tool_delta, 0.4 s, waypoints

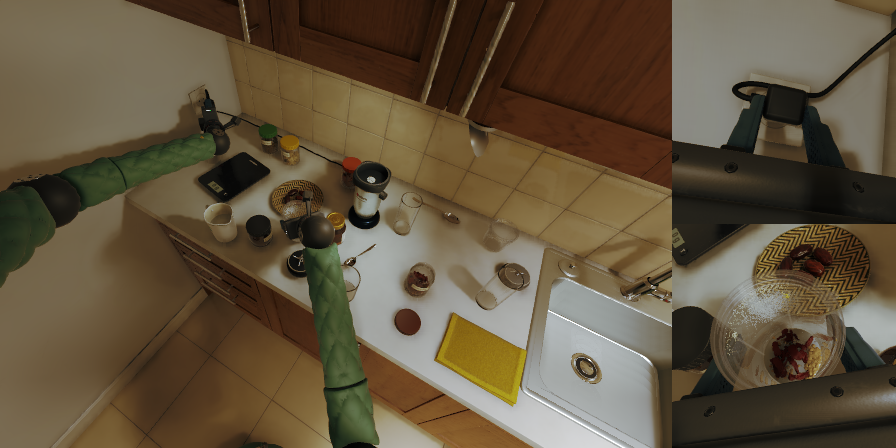R -80 745 578, -31 64 70, 91 0 41, 82. L -440 677 1041, -34 -1 94, 0 100 1, 39. Base. Camera 832, 4 80 60, 100 -5 0

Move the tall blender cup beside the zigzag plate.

R493500505500500500490 L500500500500500500491 B500500500
